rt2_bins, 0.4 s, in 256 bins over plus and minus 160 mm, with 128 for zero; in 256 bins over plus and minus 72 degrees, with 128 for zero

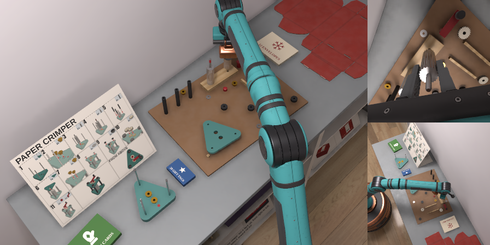R 947 -115 131, 0 0 -100, -38 -92 0, 29. Camera -152 376 1403, 55 -14 -82, -34 -94 -7

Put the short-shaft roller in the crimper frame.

0 84 179 172 127 128 127 210
